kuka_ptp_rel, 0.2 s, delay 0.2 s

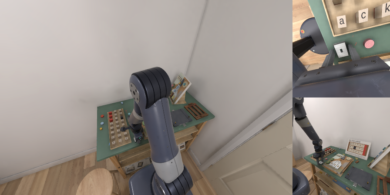R joints -12 33 118 0 30 -81, 364 65 14, 0 0 -100, 100 6 0, 46. Torso joints 517. Base. Camera 20 124 702, 71 -27 -65, -35 -94 0

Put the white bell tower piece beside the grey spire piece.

PTP_REL {A1 0.06, A2 0.00, A3 -0.02, A4 -0.06, A5 0.05, A6 -0.02}
GRIP(0.0)
